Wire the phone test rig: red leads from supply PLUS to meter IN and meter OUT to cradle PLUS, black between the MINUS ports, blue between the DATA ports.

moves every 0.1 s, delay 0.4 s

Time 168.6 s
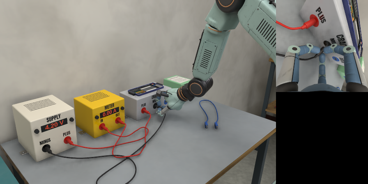C521 R526617510447563556541461582011t500486632i511506632m489507632e572499440

R499503501
R499502502
hold
R499500502
hold
R498500502
hold
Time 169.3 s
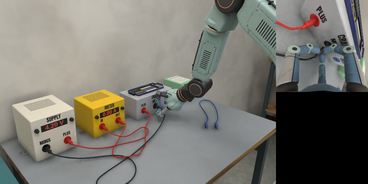C521 R526618510447563556541461583011t500486632i511506632m489507632e571499441

R499500501
R499500501
R498500501
R498500501
hold
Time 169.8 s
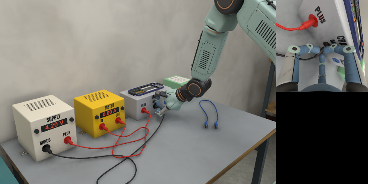C521 R525618511447563556541461582011t500486632i511506632m489507632e571500441

Rt500504497i499499500m507494494
Rt500505497i498499499m507493493
Ri497498499m508493493
R500500501500499500500t500507496i495497498m509492492
R500500502502497501500t500510494i491495494m513490488
R501500502503496502500i491495494
R500500502504497503500i493496496m514489487
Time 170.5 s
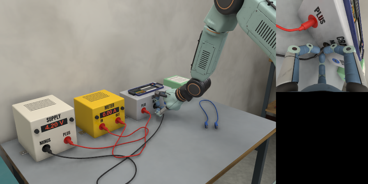C521 R525618511447563556541461582011t500486632i511506632m489507632e571500441

R500500501505498504500t500510493i497498499
R499500501506499505500i500500503
R499499501506500506500
R498498501506500506500i503501504m513489487
R498499502507500506500i501500502
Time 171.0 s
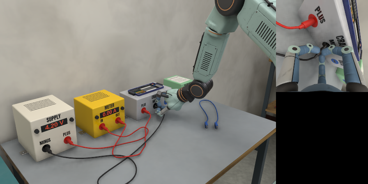C521 R525618512443560556539459583006t500486632i505503627m489506632e572501442

R498499502507500506500
R498499502507500506500t499510493i498499499m514489486
R497498502507500506500
R498498502506500505500
R498499502504500504500t500511494i491495492m515491489
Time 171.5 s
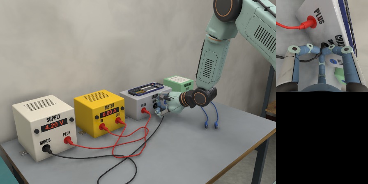C521 R525617512437547562543454578008t500486632i507504630m488506632e572506445

R497499503
hold
hold
hold
hold
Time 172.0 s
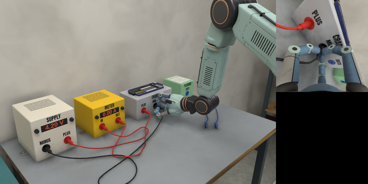C521 R524616513434535566547451573007t500486632i507503630m489507632e571511448

hold
R499500500m516491488
R501500499t500509494i495498497m513492490
R503501496500501501500t500502497i502502501m505497495
R506501493500502501500t500496500i509506504m497501499
R509502490500503502500t500494500i511507504m494502499
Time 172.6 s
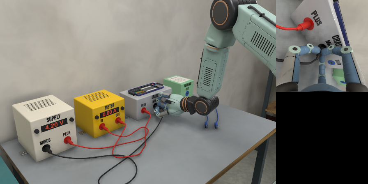C521 R524616513433534566547451573006t500486632i506503628m488507633e571511448

R511503489500504503500t500494501m493502500
R509503491500503502500i505503502
R505502494500502501500t500499500i502501501m498501500
hold
R501500499m501500500
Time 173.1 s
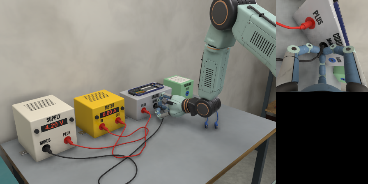C521 R526616510435533568550451571014t500483632i512507631m487508632e571512448

hold
hold
hold
Rt500505500i496497500m504497500
R501501500
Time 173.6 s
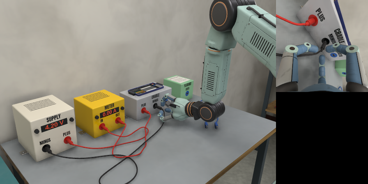C521 R529617507436531571554452570023t500480633i516510633m483510632e571512448

Ri496497500m504497500
R501500500t500504500i495497500m504497500
Rt500504500i495498500m504498500
Rt500504500i495498500m504498500
R499499501t500505500i495497500m505498500
R497499503t500505500i495497500m504498500
R496499504t500505500i495497500m504497500
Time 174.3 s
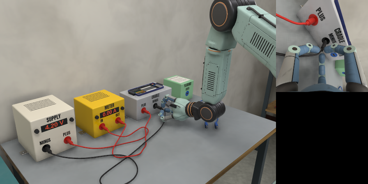C521 R529617507436531571554452570013t500485633i512507633m488507633e571512449

R494499506t500502499i497498498m503498498
R492499508t500504497i494497496m507497496
R491499509i494496495
R490500510i494497496m508498497
R489500511
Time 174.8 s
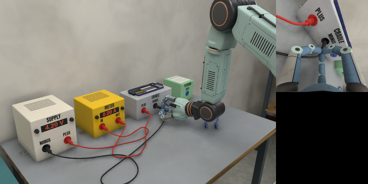C521 R529617508436531571554453570002t500491634i507504634m491504633e571512448

R488500512
R490501511
hold
hold
R495501507t500507497i493497497m509497496
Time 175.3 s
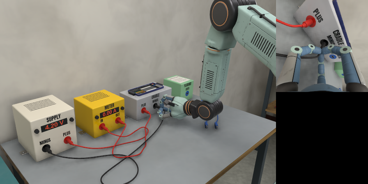C521 R527617509436531571554453570002t500490632i506503632m490502631e570512448

R498501503
R500501501i492496496m511495495
R501501500t500508496i491495495m511495494
R501501500t500509495i491495493m512494492
R501502500i490495492m512494491
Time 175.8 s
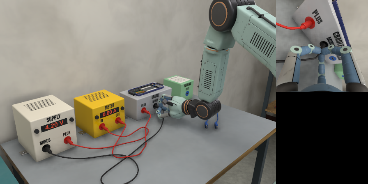C521 R526616510436531570554453570002t500489632i506503631m490504632e570512448

R501502500t500510494i489494492m513493491
R501501500t500510493i489494491m514493490
hold
Rt500511492i487493490m515492488
hold
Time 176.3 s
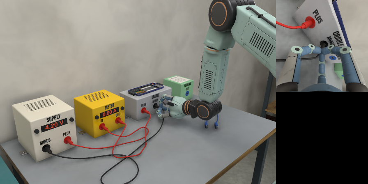C521 R527616510436531571554452570001t500490634i506503632m491504634e570512448

Rt500512491i486492488m516491486
hold
Rt500511491i487493489m515492487
Rt500503495i496498494m507497492
Rt500493498i508505499m495503497
Rt500487500i514508500m489507499
Rt500487501i515509502m488507500
Rt500491500i510506502
Rt500498500m496502501
Rm499501501
R501500499
R502500498
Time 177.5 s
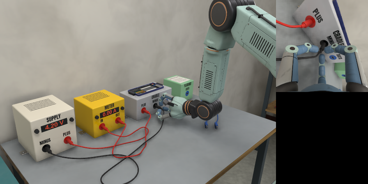C521 R527617510436531571554452570023t500479633i516509632m484509632e570512448

R503500497
R505499495
R506497493
R506495493
R505495495
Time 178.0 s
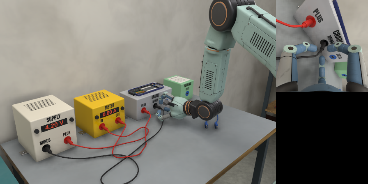C521 R527617509436531571554452570031t500477633i520512632m480512633e570512448

hold
Rt500500499
hold
R500499500
Rt500501500
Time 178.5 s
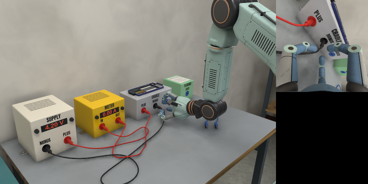C521 R530615506436531571554452570031t500477633i520512632m480512633e572510448

hold
hold
hold
R503490496501500499500i499499499m502499499
R507480493502500495500t500503498i495497497m505497497
R508477492505498485500t500501499i498499499m502499499
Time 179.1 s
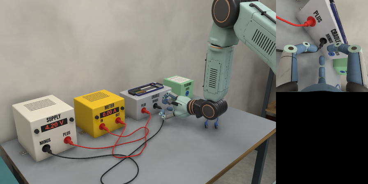C521 R530615506436531571554452570030t500477633i520512632m480512633e572510447

R508478492508495474500t500504498i495497498m505497497
R509482492509492468500t500499501i501501502m498501501
R512485493508490466500
R514488494506489465500
R514492494505488466500
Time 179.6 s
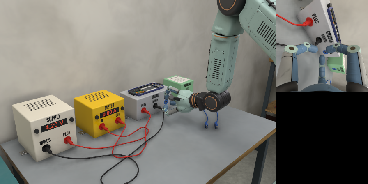C521 R533607503440537571544441568024t500479631i517510631m483510631e573501443

R514495494504485466500m500500501
R514497496501484467500
R515499497498483468500
R516500497495483470500
R516502497490488476500
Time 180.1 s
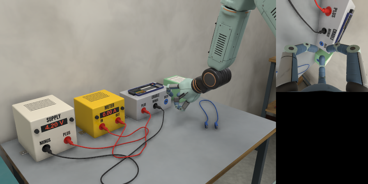C521 R541601499457561567483422561027t500479632i518511633m481511632e577483428

R517502497486495481500
R517502498484497484500
R517502497482490482500
R518502497481482481500
R518503498481476483500
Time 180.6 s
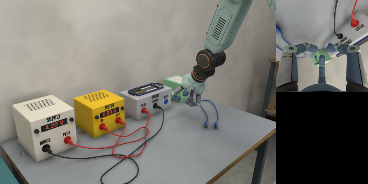C521 R550602497479584550432451554027t500478632i518511633m481511633e580477421

R516503498481472487500
R516503497479471491500
R517504497478471494500
R518506498477471498500
R518508498476472503500
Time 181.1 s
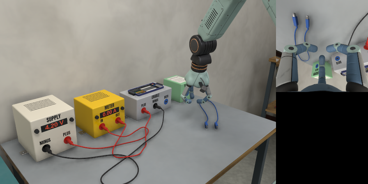C521 R560603494499599516408493539027t500478632i518511633m482511633e580479425

R518511497476473507500
R516514498477475510500
R511517499480478511500
R506520499484482511500
R502520499489488508500
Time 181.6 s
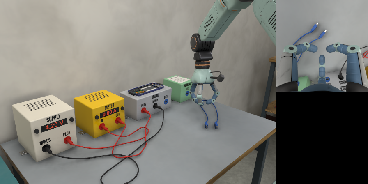C521 R570607492504596471402498480027t500478632i518511633m482511633e583495442

R500517500493494504500
R500509500497497502500
hold
hold
hold
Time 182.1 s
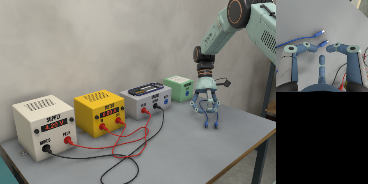C521 R573615491501585448413475457027t500478632i518511633m482511633e585511453

hold
R499504496
R498509491500501500500
R497510489
R497510490
R499509494
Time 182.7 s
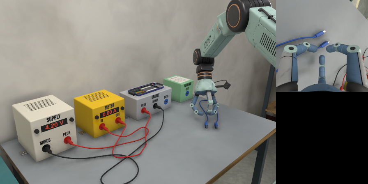C521 R573617491501585447414473456027t500478632i518511633m482511633e585514454

R500509498
R500509500
R500507500
R500504500500502500500
R500502500500504500500
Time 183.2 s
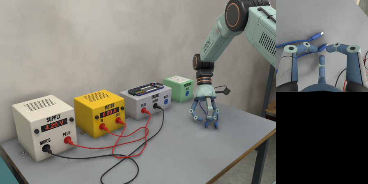C521 R572622486500585447414473457027t500478632i518511633m482511633e584513454

R500503500
R500503500
R500503500
hold
Rm499500500
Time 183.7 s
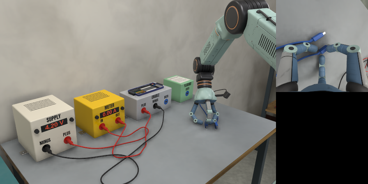C521 R572625486499585447412473460027t500478632i518511633m482511633e584515455

hold
Rt500505500i501500500m504497500
R499502500500500500500
R499501500
R500502500t500504500m504497500
Rm504497500
R500503500t500503500m504497500
R500504499t500503501i501500501m504497500
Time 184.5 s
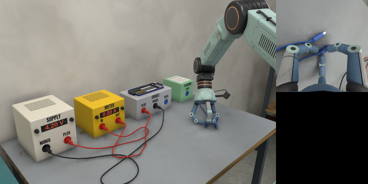C521 R572625486499585447412474460022t500483632i520511632m485509632e584516455

Rt500504500m504498500
Ri501501501m499500500
Rt500501499i498499500m503498498
Rt500503497i494497498m505496496
Rt500502498
R500503499
hold
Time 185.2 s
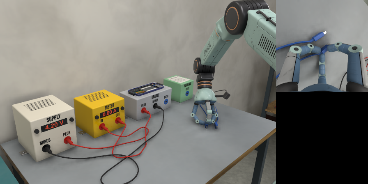C521 R572626487498585447412474460016t500488633i521512632m489507633e584516455

R500499499i497498500
R500496499
R500491499
R500487500t500503498i498499499m505497497
R500485500i499500500m504497498
R500485500
R500487500i499500500
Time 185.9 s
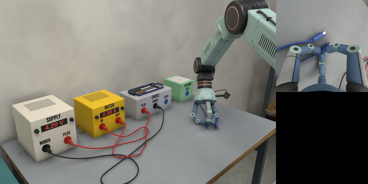C521 R572625486498585447412474460012t500488632i517509630m491505632e584515455

R500488501t500504498i498499500m505496497
R500493500t500505497i497498499m505496496
Rm506496496
Rt500505497
Ri498499499
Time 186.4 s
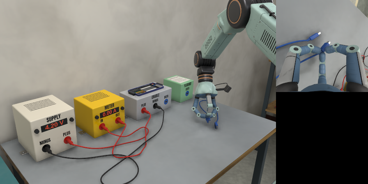C521 R572617486498585447412474460010t500488632i516509630m492505632e584510452

hold
hold
R496496502500505500500
R492493505500510499500
R491491506499517499500
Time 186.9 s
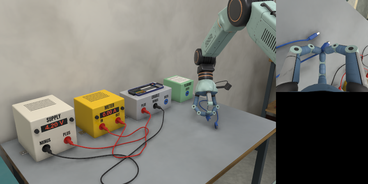C521 R572616486499585447412474460008t500489632i514508629m493506632e585509452

R490491507498524498500
R491493508496528498500
R491495508494529498500
R492496509493529498500t500506497i498498500m507494495
R493497509491528498500t500506496i497498499m508494494
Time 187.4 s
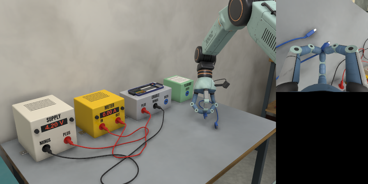C521 R569613488492585447407475474008t500489632i513508629m493506632e585509452

R494499508490527499500t500507496i496497498m509493493
R494499508489528499500t500508495i496498498
R494499508488527499500m510493492
R494500508486526499500m510492492
R495501508485525499500
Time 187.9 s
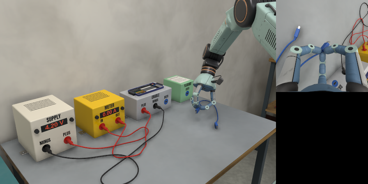C521 R563610493465578449408481533007t500489633i512507629m493506633e592511454

R495500508485525500500
R496501508484525500500
R496501508482524500500
R495501508481523501500
R495501507480522501500
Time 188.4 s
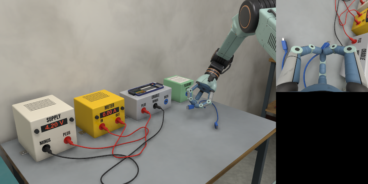C521 R559609498442567453435497576005t500491633i510506628m493507633e597516457

R495501507480521501500
R494502508479521502500
R494501508478520503500
R495502508478519503500
R494502508477518503500
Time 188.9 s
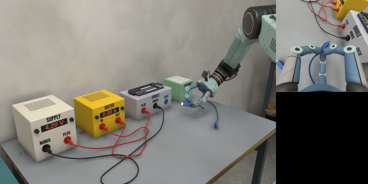C521 R556609502425553461470525592005t500491633i510506628m493507633e600521459

R493503508476517503500
R493503509476516504500
R493504509476516505500
R492505510475515505500
R491507510476513506500
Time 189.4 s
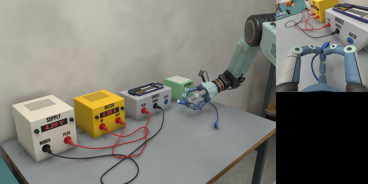C521 R553610506411536473500561579005t500491633i510506628m493507633e603527461

R490507511478511506500
R490508510482509505500
R491509510490505504500
R492509510t500507496i499499501m509492493
R494505506t500505497i500500502m507493494
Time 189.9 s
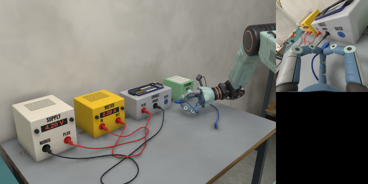C521 R548612513402516488511592537005t500491633i510506628m493507633e603538464

R498502501501500500500i500500501
R500500500t500506496i499500501m508493494
hold
hold
hold
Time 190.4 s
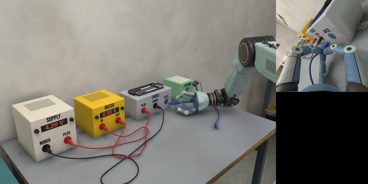C521 R543615517401510492508597524005t500490633i510506628m493507634e602545464

R499499503501501499500
R498499506502501498500
R497499507502501497500
R497500506502501498500
hold
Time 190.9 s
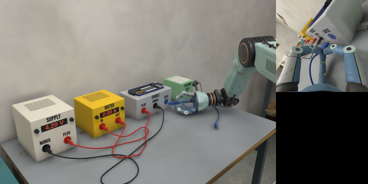C521 R544616518401511492508597524004t500491633i510506629m493506634e602545464

R500500501501501499500
hold
R500500500500500500500
hold
hold
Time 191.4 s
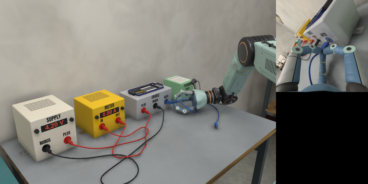C521 R542615521401514495512595527004t500491633i510506629m493506634e601543464

hold
R499499500
R498499500
R498500500
R499501501
R499501501
R498500501
